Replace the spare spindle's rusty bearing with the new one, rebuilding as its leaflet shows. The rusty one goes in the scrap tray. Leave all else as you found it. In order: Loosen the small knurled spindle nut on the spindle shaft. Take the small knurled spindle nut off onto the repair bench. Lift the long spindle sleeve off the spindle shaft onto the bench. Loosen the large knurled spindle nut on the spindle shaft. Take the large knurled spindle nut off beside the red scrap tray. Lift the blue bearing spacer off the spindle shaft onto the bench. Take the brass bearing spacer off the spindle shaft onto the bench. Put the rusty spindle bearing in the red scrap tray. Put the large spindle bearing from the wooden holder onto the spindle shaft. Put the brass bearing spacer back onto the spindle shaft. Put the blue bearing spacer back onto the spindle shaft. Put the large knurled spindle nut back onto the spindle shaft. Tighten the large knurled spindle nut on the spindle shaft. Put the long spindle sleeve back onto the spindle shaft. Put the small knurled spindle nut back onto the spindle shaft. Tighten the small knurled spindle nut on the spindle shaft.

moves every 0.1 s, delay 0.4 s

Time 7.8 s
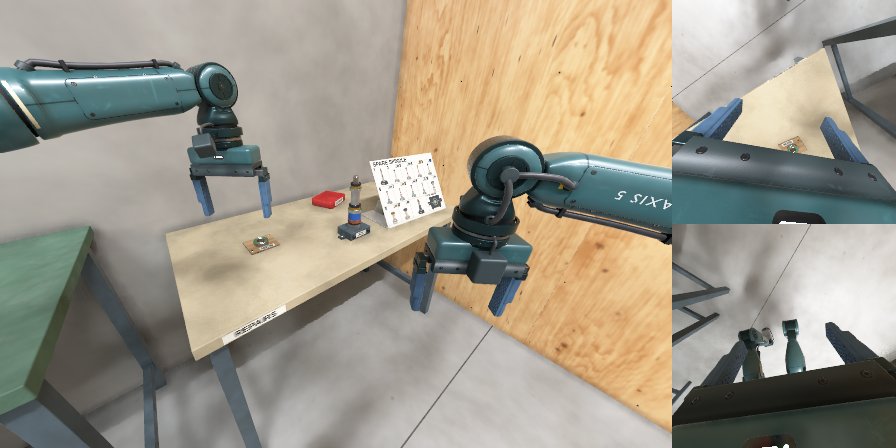C527 R547570318499600500600501491110e613526284 L453547359500600501400500508110e409506298 E505527

hold
R500498500 L500498500
R500491500e500491500 L500491500e500491500
R500482500e500482500 L500482500e500482500
R500476500e500477500 L500475500e500477500
R500473500e499476500 L500473500e501477500
R500475500e499477500 L500475500e501477500
R500478500e500478500 L500478500e500478500
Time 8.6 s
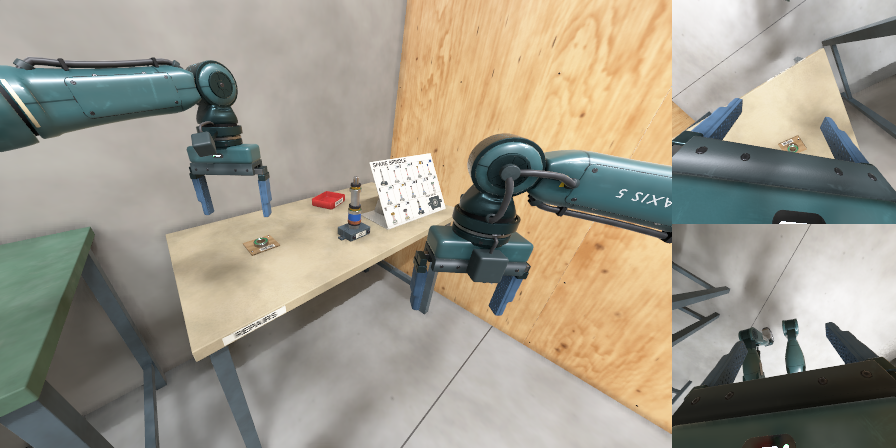C527 R547570318499600500600501491110e613528283 L453547358500600501400500508110e409507298 E505527

R500479500e500479500 L500480500e500478500
R500481500e500479500 L500482500e499479500
R500489500e501485500 L500489500e498484500
L500496500
